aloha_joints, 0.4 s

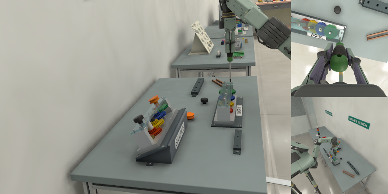R joints -41 122 57 103 50 110 104, 562 -147 274, 1 0 -100, -5 -100 0, 33. Torso joints 604. Base. Camera 915 1337 568, 5 -95 -32, -99 -2 -11
[-0.714, 2.121, 0.995, 1.793, 0.870, 1.917, 1.821, 0.27, 0.604, 0.000, 0.000, 0.000]

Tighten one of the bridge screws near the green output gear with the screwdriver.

[-0.735, 2.139, 0.996, 1.801, 0.847, 1.906, 0.898, 0.00, 0.604, 0.000, 0.000, 0.000]
